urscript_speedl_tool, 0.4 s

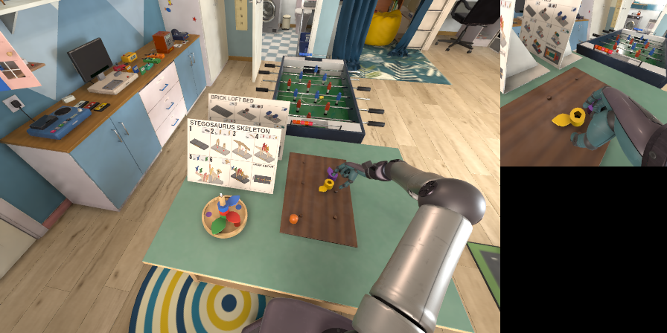R 387 735 593, -49 87 -7, -15 0 99, 37, tips 15 11 124, 15 83 125, 7 43 74, -10 40 66, -22 39 60. Base. Camera 811, 0 74 68, 100 0 0

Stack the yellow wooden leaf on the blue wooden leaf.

speedl(in_tool([0.004, 0.021, 0.015, 0.00, 0.00, 0.00]), a=5)
rq_move(155)
set_thumb([0.000, 0.000, 0.000])
set_index([0.000, 0.000, 0.000])
set_middle([0.000, 0.000, 0.000])
set_ring([0.000, 0.000, 0.000])
set_little([0.000, 0.000, 0.000])
set_base([0.000, 0.000, 0.000])
